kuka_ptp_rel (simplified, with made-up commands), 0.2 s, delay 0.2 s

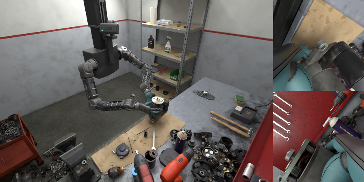R joints 22 17 -14 92 34 -20 79, 712 -151 1070, 55 83 0, 83 -55 -1, 87, tips 13 -3 125, 19 104 125, 3 94 126, -13 95 122. L joints 57 19 -75 87 13 -33 -129, 666 -104 1031, 75 -60 28, -21 19 96, 96, tips 15 36 106, 21 -120 113, 6 -126 111, -13 -131 104. Torso joints 373. Base. Camera 1083 -910 1768, -50 66 -56, 81 59 -2

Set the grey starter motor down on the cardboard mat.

R: PTP_REL {A1 -0.04, A2 -0.02, A3 0.03, A4 0.06, A5 -0.04, A6 -0.04, A7 0.01}
R: GRIP(72.2)
R: SET_thumb({thumb_x -1.1, thumb_y 1.0, thumb_z 0.0})
R: SET_ring({ring_x 1.2, ring_y -1.5, ring_z -0.2})
L: PTP_REL {A1 -0.01, A2 0.03, A3 0.00, A4 0.07, A5 0.00, A6 -0.04, A7 0.01}
L: SET_index({index_x 0.0, index_y -4.9, index_z -2.7})
